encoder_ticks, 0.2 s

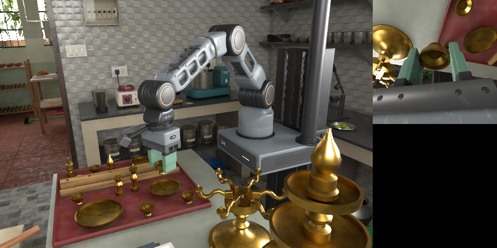R joints -29 41 75 1 65 5, 537 268 194, -2 0 -100, 41 -91 -1, 43. Torso joints 569. Base. Camera 727 946 528, -34 -89 -31, -93 37 -3
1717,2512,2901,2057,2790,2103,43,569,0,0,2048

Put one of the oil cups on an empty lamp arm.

1650,2510,2857,2065,2836,2173,33,569,0,0,2048
